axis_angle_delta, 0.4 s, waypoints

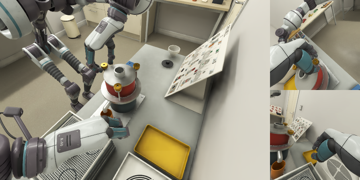R 857 -357 179, 15 46 -87, 69 58 43, 15, tips 21 40 153, 30 76 154, 6 75 154. L 672 -159 218, 0 0 -100, 27 96 0, 36, tips 21 -30 153, 34 -86 155, 9 -86 154. Base. Camera 978 -442 540, -31 55 -77, 86 50 1

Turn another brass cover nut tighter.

right position: 0.0 0.0 0.1; gripper: 1.5; thumb: 0.0 0.0 0.0; index: 0.0 0.0 0.0; middle: 0.0 0.0 0.0
left position: -0.1 0.0 0.1; rotation: -0.01 0.00 1.00 38.1; gripper: 3.7; thumb: 0.0 0.0 0.0; index: 0.1 -0.1 0.0; middle: 0.0 0.0 0.0
base: 0.0 0.0 0.0
